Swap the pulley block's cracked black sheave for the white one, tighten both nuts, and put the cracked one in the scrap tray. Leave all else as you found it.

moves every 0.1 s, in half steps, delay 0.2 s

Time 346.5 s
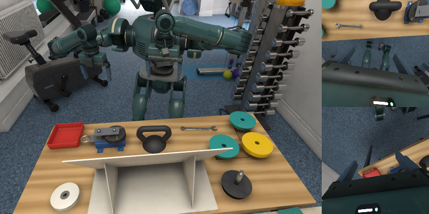C539 R425620447500600501598501479110e370597486 L503600417500600501402500520110e574567426

hold
R500494500 L500494500
R500480500e500482500 L500480500e500482500
R500464500e500464500 L500464500e500464500
R500456500e500456500 L500456500e500456500
R500458500e500458500 L500458500e500458500
R500466500e499462503 L500466500e502462499
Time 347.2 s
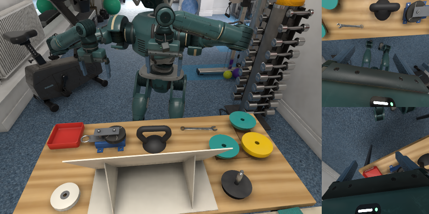C539 R425614447500600501598501479110e371593486 L503595417500600501402500520110e574563426

R500482500e499478503 L500482500e502478499
hold
hold
hold
hold
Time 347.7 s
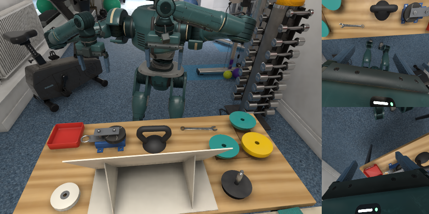C539 R425608447500600501598501479110e370585486 L503589417500600501402500520110e574555426

hold
B501499504
B502497514
L500500500 B504495526
B506492538
B508490549
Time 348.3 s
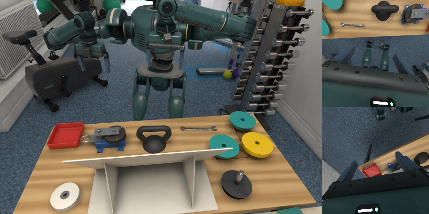C539 R427608443500600501599501483110e371585480 L506589417500600501401500516110e576555428

B510488557
B511487565
B512486570
B513485574
B513484576
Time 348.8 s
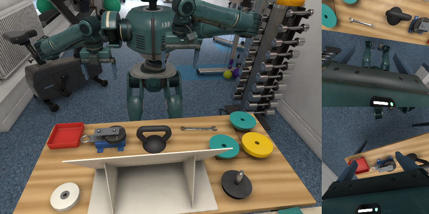C539 R437608427499600501600501503110e374585456 L520589416500600501400500497110e585555440

B513485575
B512486572
B512486568
B510487562
B509489553
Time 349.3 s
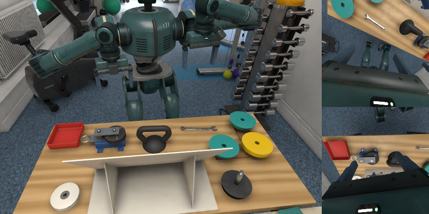C539 R459608406499600500594501533110e392585411 L541589421500600501406500466110e596555466

B507491543
B505494532
B503496520
B501498508
hold
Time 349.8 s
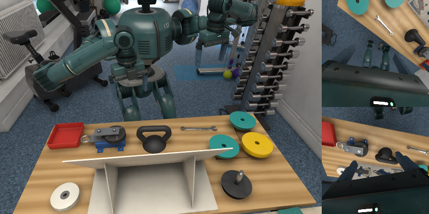C539 R471608399499600500588501547110e404585393 L550589426500600501412500453110e598555478

hold
hold
hold
hold
R494504497500522500496e485484506
R485508495500550500489e468470513
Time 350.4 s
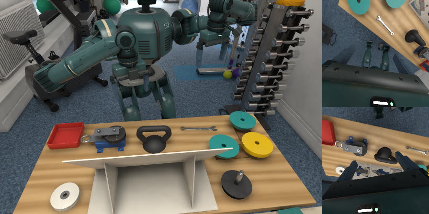C539 R471608399499600500588501547110e404585393 L550589426500600501412500452110e598555479

R477514492500578500500e453456522 Le501500502
R473518490499598498491e453464527
R471518489499608498500e459484525
R471520489500610500493e466498522
R470520487500612500500
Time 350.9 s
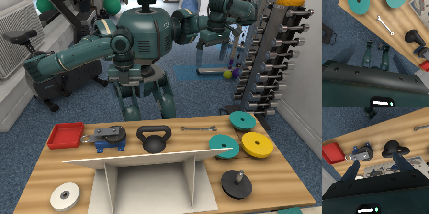C539 R466611397499600500599501484091e393577399 L550589426500600501412500452110e598555479

R471518489499610498493
R469520490499610498500
R471520489502610499492
R470520487502612499500
R470518487500612500493
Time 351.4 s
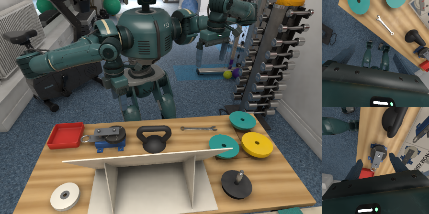C539 R458617394500600500534500406073e385579405 L550589426500600501412500452110e598555479

R471518489500610500500
R471520489500610500493
R469520490500610500500
R469520490500610500492
R471520489500612500500
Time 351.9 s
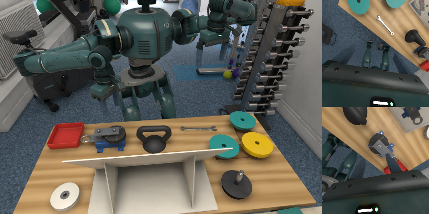C539 R449622391499600500435500424055e378580412 L550589426500600501412500452110e598555479

R470518487500610500493
R470520487499612498500
R471520489499612498493
R471518489502610499500
R471518489502604499497
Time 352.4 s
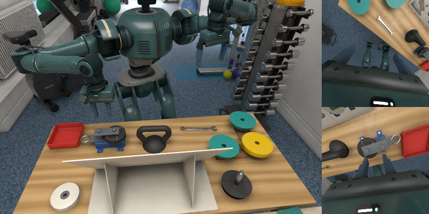C539 R441628388500600500402500520036e372580419 L550589426500600501412500452110e598555479

R477520492500580500500
R485518495500554500500
R494510497500528500500
hold
hold
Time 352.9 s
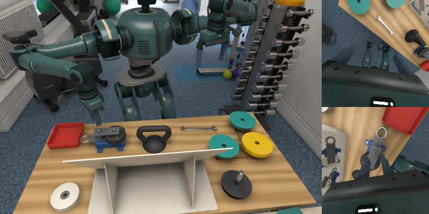C539 R435633386500600500442500581030e370580422 L550589426500600501412500452110e598555479

hold
hold
R500508500500500500503
R500518500500500500493
R500532500
R500540500500500500488
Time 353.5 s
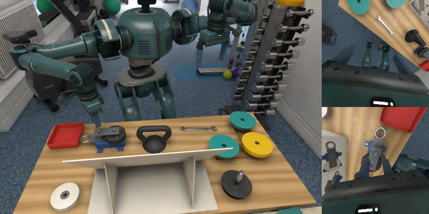C539 R435634386500600500443500582033e370580422 L550589426500600501412500452110e598555479

R500536500
R500528500
R500520500
R500514500
R500508500
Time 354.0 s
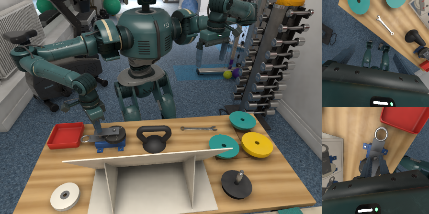C539 R435643386500600500443500582021e370581422 L550589426500600501412500452110e598555479

hold
hold
R500500500500500500479
hold
hold
hold
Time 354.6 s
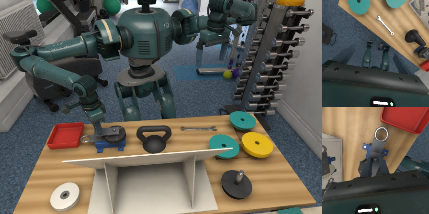C539 R435644385500600500443500582013e370581422 L550589426500600501412500452110e598555479

R498500501500492500500
R498500501500456500500
R498500501500418500500
R498500501498400501500
R498500501498398501500
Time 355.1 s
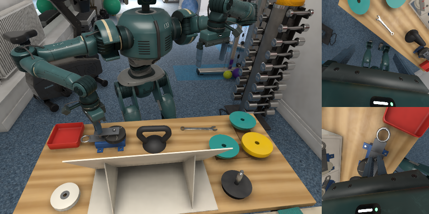C539 R435644385500600500426500567012e370581422 L550589426500600501412500452110e598555479

R498500501499396503500
R498500501499398503500
R498500501499398503500
R497500502500396500500
R497500502500396500500
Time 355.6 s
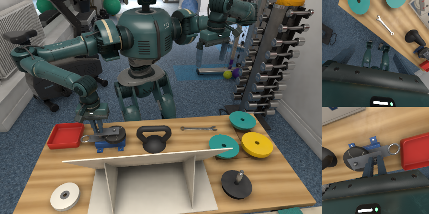C539 R435644385500600500403500478012e370581422 L550589426500600501412500452110e598555479

R497500502499396503500
R497500502499396503500
R497500502499396503500
R496500500499398503500
R496500500499396503500
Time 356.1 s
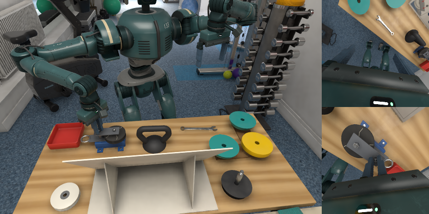C539 R436644385500600500464500407012e370581422 L550589426500600501412500452110e598555479

R496500500499398503500
R496500500498396501500
R496500500498396501500
R496500500499396503500
R497498499499398503500
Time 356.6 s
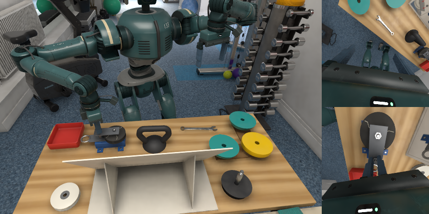C539 R435644386501600500557499418012e370581422 L550589426500600501412500452110e598555479

R497498499499398503500
R497498499499396503500
R497498499498398501500
R497498499498396501500
R497498499498402501500
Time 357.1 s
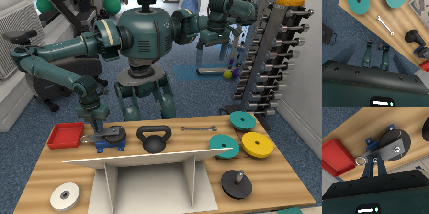C539 R435644386500600500600500502012e370581422 L550589426500600501412500452110e598555479

R497498499498418501500
R499500498499440503515
R499500498499468503508
R499500498500490500500
hold
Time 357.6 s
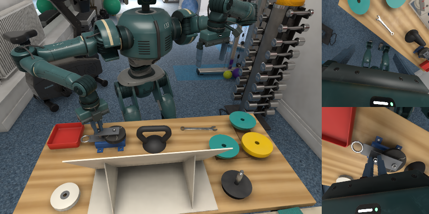C539 R435644386500600500572500569018e370581422 L550589426500600501412500452110e598555479

R501500502500508500500
R501500502500546500500
R500500500500588500500
R500500500502606499500
R500500500502610499500
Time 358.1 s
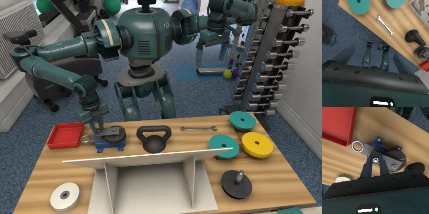C539 R435644386500600500586500552020e370581422 L550589426500600501412500452110e598555479

R500500500500610500500
R500500500500610500500
R500500500501610497500
R500500500501610497500
R500500500500610500500
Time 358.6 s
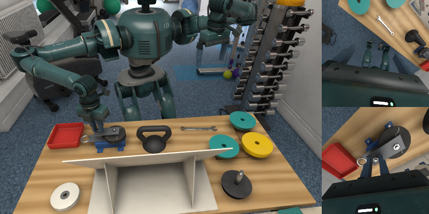C539 R435644386500600500588500452020e370581422 L550589426500600501412500452110e598555479

R500500500500610500500
R500500500502610499500
R500500500502610499500
R500500500500610500500
R500500500500608500500
